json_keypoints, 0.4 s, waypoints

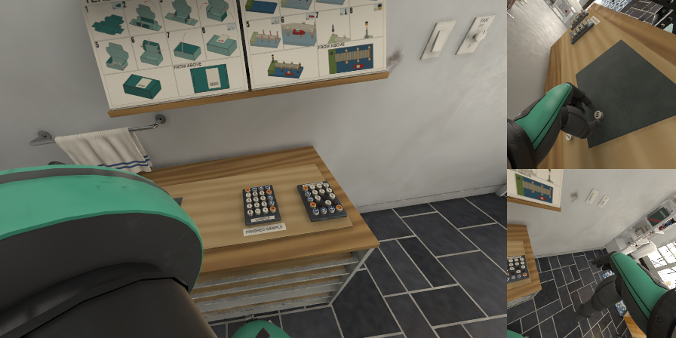R 482 -73 1281, 0 0 -100, 100 0 0, 96, tips 15 -12 123, 21 106 124, 4 106 125, -13 107 122, -28 104 102. L 55 724 794, 0 1 -100, -80 60 1, 12, tips 15 -28 124, 16 -67 126, 7 -43 74, -10 -40 66, -21 -39 59. Base. Head 43 34. Camera 130 60 1282, 51 56 -65, 67 -73 -10
{"right": {"points": [481.6, -72.6, 1400.6, 423.7, -72.5, 1280.6, 539.7, -72.6, 1280.7], "thumb": [14.9, -12.0, 123.1], "index": [21.1, 105.6, 124.2], "middle": [3.9, 106.3, 125.3], "ring": [-12.6, 106.7, 121.6], "little": [-28.1, 104.4, 102.2]}, "left": {"points": [54.9, 722.3, 913.5, 41.7, 733.5, 793.7, 67.7, 714.1, 793.4], "thumb": [15.2, -27.6, 124.4], "index": [15.5, -66.6, 125.6], "middle": [6.7, -43.4, 73.7], "ring": [-9.8, -40.1, 65.7], "little": [-21.1, -39.0, 59.2]}, "base": [0.0, 0.0, 0.000], "head": [0.750, 0.601]}

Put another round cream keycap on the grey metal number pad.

{"right": {"points": [481.7, -72.5, 1400.6, 423.8, -72.5, 1280.6, 539.8, -72.5, 1280.7]}, "left": {"points": [54.6, 720.7, 896.4, 41.5, 731.8, 776.5, 67.8, 712.2, 776.3], "thumb": [15.0, -27.6, 124.4], "index": [15.1, -66.9, 125.5], "middle": [6.7, -43.3, 73.8], "ring": [-9.9, -40.0, 65.3], "little": [-20.8, -39.0, 59.2]}, "base": [0.2, 0.0, 0.000]}
